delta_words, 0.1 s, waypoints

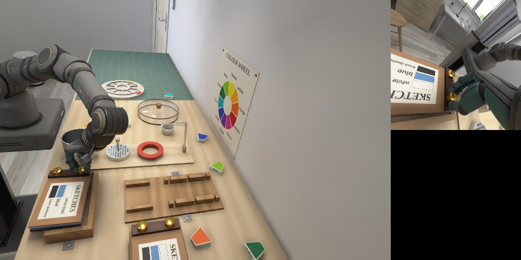R -259 476 474, 0 100 -1, -92 0 38, 12, tips 6 26 103, 21 48 105, 6 54 105. Base. Camera 1350, 7 54 84, 99 -13 0

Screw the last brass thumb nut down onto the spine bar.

R left 1 cw 1 open 3t500498500i500503500m499502500 B500501500
